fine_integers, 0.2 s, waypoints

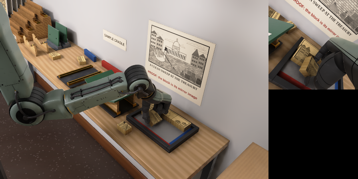R 386 -401 39, 1 0 -100, 88 -48 1, 28, tips 20 24 148, 19 88 150, 8 54 76, -13 51 67. Base. Camera -346 -540 646, 80 25 -55, 32 -95 5
38555,-40115,3929,27006,15943,51,2768,1952,2417,14829,1920,8791,15000,844,5399,7614,-1350,5136,6741,0,0,0

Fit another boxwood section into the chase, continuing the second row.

38732,-39867,3322,27021,15962,23,1262,1948,3067,14729,2028,8030,14878,845,5353,7638,-1348,5140,6733,-3,0,2
